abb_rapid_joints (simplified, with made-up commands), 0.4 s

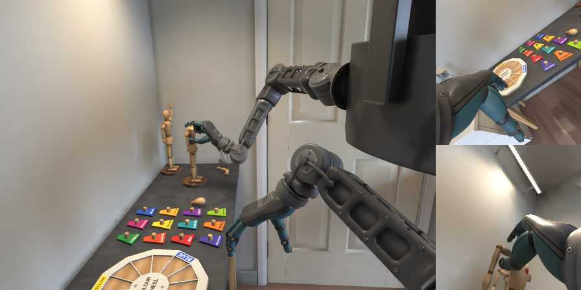R joints 49 97 -101 112 -60 -97 141, 415 -624 253, 76 -64 -10, 10 -3 99, 27, tips 15 18 124, 15 76 126, 6 43 74, -10 40 66. L joints 40 32 -66 131 23 -87 53, 389 0 136, 0 -2 -100, -90 43 -1, 96, tips 15 12 123, 21 -106 124, 4 -106 125, -13 -107 122. Torso joints 447. Camera 607 481 524, -26 -92 -28, -96 28 -5
T_ROB_R: MoveAbsJ [49.4,96.7,-101.1,112.5,-60.1,-97.4,140.8], v10, fine, tool0;
T_ROB_R: g_MoveTo 26.6;
T_ROB_R: Set_thumb [14.9,17.9,124.5];
T_ROB_R: Set_index [15.3,75.8,125.7];
T_ROB_R: Set_middle [6.2,43.3,73.7];
T_ROB_R: Set_ring [-10.1,39.9,65.5];
T_ROB_L: MoveAbsJ [40.2,31.6,-66.0,130.5,23.1,-87.2,53.2], v10, fine, tool0;
T_ROB_L: g_MoveTo 96.0;
T_ROB_L: Set_thumb [15.0,12.0,123.1];
T_ROB_L: Set_index [21.1,-105.7,124.2];
T_ROB_L: Set_middle [4.0,-106.2,125.3];
T_ROB_L: Set_ring [-12.6,-106.9,121.5];
Set_torso [446.9];

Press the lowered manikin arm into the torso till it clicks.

T_ROB_R: MoveAbsJ [48.3,94.2,-102.4,107.1,-61.2,-101.8,145.7], v60, fine, tool0;
T_ROB_R: g_MoveTo 26.3;
T_ROB_R: Set_thumb [14.7,17.7,124.5];
T_ROB_R: Set_index [15.3,75.7,125.7];
T_ROB_R: Set_middle [6.2,43.4,73.9];
T_ROB_R: Set_ring [-10.1,39.9,65.7];
